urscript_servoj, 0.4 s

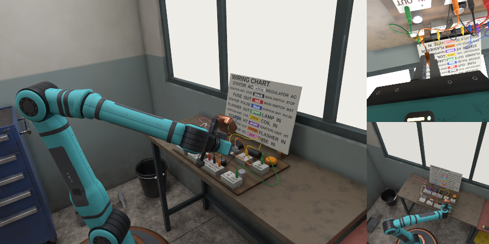R joints 78 -18 128 65 48 -89, 315 -468 158, 77 -37 -53, 43 90 0, 9. Base. Camera -547 -692 658, 83 40 -39, 40 -91 -10
servoj([1.3588, -0.3082, 2.2261, 1.1315, 0.8377, -1.5514])
rq_move(234)
set_base([0.000, 0.000, 0.0000])

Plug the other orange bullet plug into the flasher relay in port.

servoj([1.3293, -0.3288, 2.4028, 1.4670, 0.6701, -1.8228])
rq_move(255)
